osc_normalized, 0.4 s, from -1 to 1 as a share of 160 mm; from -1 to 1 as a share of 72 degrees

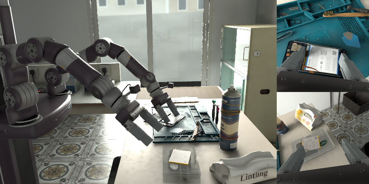R 594 -392 146, 74 -24 -62, -31 -95 0, 94. L 675 38 27, 52 -30 -80, -51 -86 -1, 87. Camera 616 -1124 496, -8 96 -28, 100 7 -4

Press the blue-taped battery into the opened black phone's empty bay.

[0.000, 0.000, 0.000, 0.000, 0.000, 0.000, -1.00, -0.001, 0.003, 0.002, -0.002, -0.001, -0.007, -1.00]
